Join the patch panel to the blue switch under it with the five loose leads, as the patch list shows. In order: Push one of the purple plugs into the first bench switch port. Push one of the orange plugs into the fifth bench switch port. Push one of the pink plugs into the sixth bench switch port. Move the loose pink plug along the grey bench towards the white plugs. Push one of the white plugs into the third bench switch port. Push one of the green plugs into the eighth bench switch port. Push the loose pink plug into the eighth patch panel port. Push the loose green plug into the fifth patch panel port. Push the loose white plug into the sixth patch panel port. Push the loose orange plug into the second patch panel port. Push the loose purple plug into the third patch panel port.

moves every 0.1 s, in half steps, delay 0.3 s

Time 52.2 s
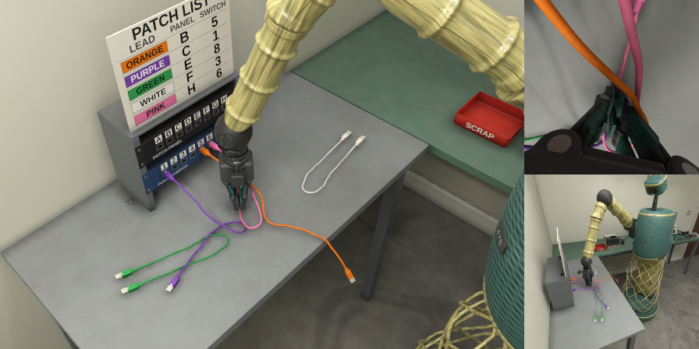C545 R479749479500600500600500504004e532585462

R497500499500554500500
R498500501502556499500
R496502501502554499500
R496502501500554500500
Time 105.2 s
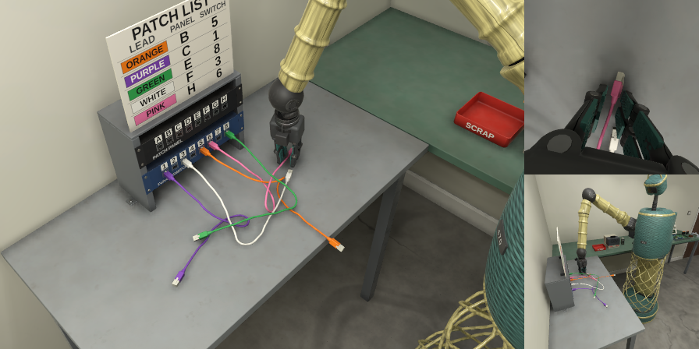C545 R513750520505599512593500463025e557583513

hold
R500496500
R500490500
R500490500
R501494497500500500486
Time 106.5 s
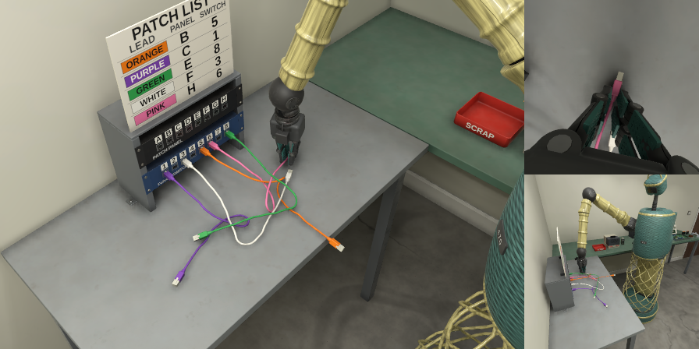C545 R513749520505599512593500463012e558582512

R500504500498500501488
hold
hold
hold
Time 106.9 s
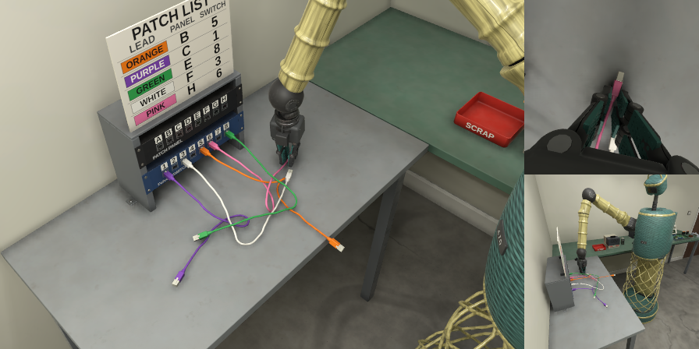C545 R513750520505599511593500463012e557583513

hold
R501484497
R501462496501498502500e526472502
R503438489501490502500
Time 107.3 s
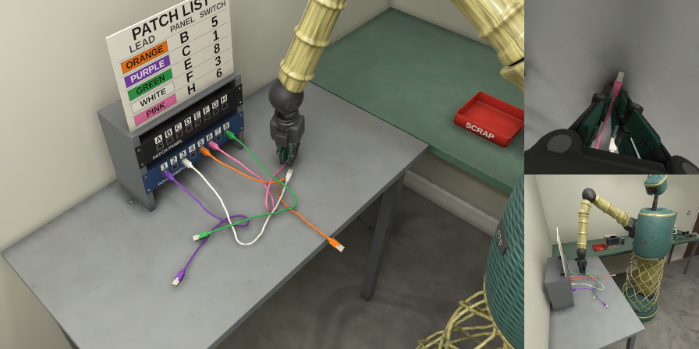C545 R513750520505599512593500463011e557583513

R505424477500478500500
R508424468500464500500e552448498
R510434465502454499500e553454501
R510442465499450498500
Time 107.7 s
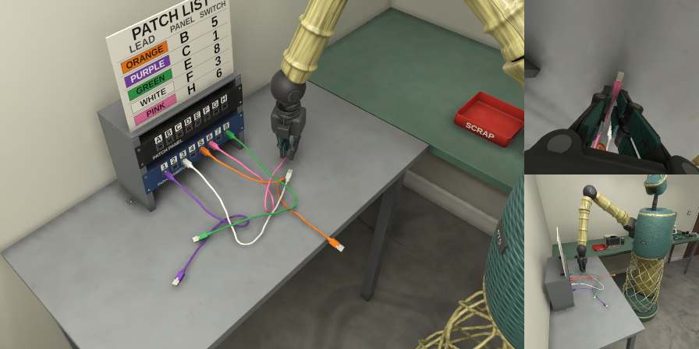C545 R513741518503599512595501468011e562577513

R508446468499450496500
R505452471502452487500
R499456473505456477500e515496508
R494462475509460470500e491504497
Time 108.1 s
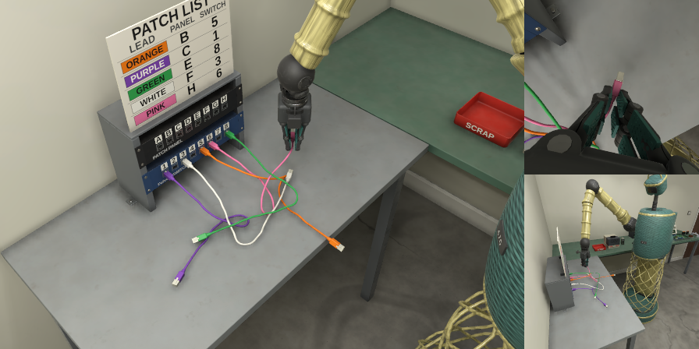C545 R515727511500599513600500502011e574567513

R493468479512464465500
R492472482515466463500
R489474480519468462500
R489478480522470463500
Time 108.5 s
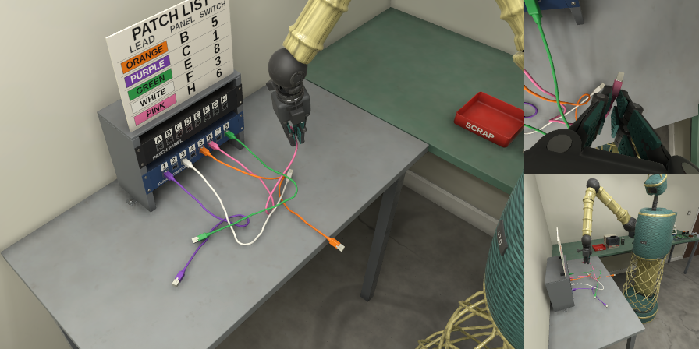C545 R515717506513597519593482533011e578565514

R486478484524470465500e429508420
R485478486526472464500e428512414
R483480487529474465500e426516404
R477480487532478464500e424526397
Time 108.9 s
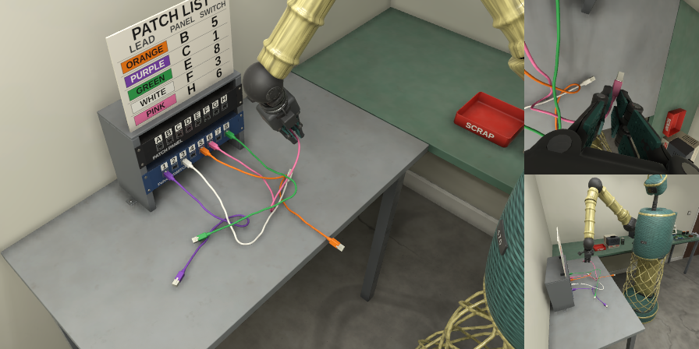C545 R513712502532587538573452548011e565565501

R470482487535482465500e423538395
R463486491537488465500e422552397
R459490497539492464500e420568404
R455498504539496464500
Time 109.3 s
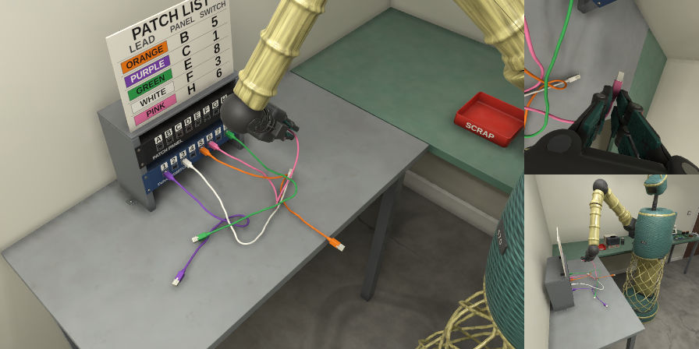C545 R508707499544565562548425546011e550568481

R453504509539498464500
R447508518538498462500
R443510525535496465500e439610450
R440510535526496477500e456594481
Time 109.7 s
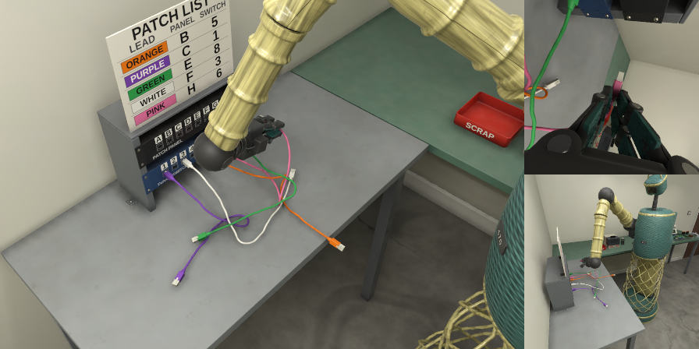C545 R499706498554533578523406524011e533582461

R443510544515498487500e472570497
R456506544507498496500e482548489
R470502535e488528477
R485500518500498500500e494512483
